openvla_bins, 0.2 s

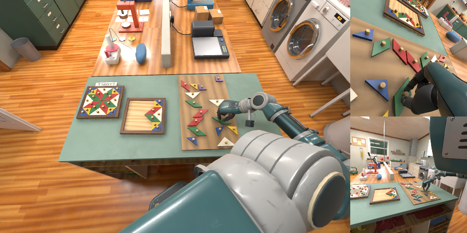R 246 12 746, 1 50 87, -90 -38 23, 1, tips 14 35 125, 16 58 126, 6 44 71, -10 40 63, -21 39 57. Base. Head -32 60. Camera 694, 0 -49 -87

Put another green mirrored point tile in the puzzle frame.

126 122 118 128 129 130 0 128 128 128 128 128 128 128 128 127 128 129 128 128 128 127 128 128 128 128 128
